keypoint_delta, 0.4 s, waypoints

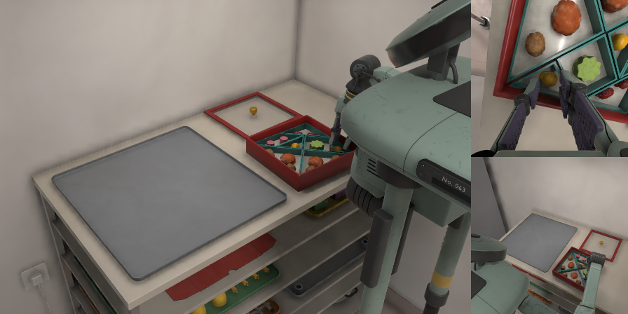R 322 810 1304, -17 99 1, -79 -14 60, 30. Base. Camera 868, 0 55 83, 100 1 0

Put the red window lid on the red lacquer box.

R458450538536502490502505506 B500500500
